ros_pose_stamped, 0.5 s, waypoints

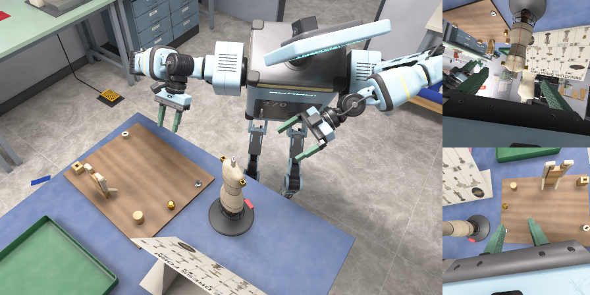R 384 -421 294, 48 -19 -86, -37 -93 0, 48. L 449 -19 333, 40 -79 -47, 89 45 -1, 110. Base. Camera 1129 -148 1092, -64 -8 -76, -12 99 0
right_pose: {position: {x: 0.3838, y: -0.4213, z: 0.2935}, orientation: {x: 0.946, y: -0.182, z: 0.264, w: 0.051}}
right_gripper: {position: 0.0483}
left_pose: {position: {x: 0.4489, y: -0.0190, z: 0.3328}, orientation: {x: 0.447, y: 0.731, z: -0.272, w: 0.438}}
left_gripper: {position: 0.1100}
base: {forward: 0.0000, left: 0.0000, turn_left: 0.000}

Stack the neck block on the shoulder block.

right_pose: {position: {x: 0.2945, y: -0.5512, z: 0.2076}, orientation: {x: 0.839, y: -0.455, z: 0.261, w: 0.142}}
left_pose: {position: {x: 0.4492, y: -0.0189, z: 0.3326}, orientation: {x: 0.448, y: 0.731, z: -0.273, w: 0.437}}
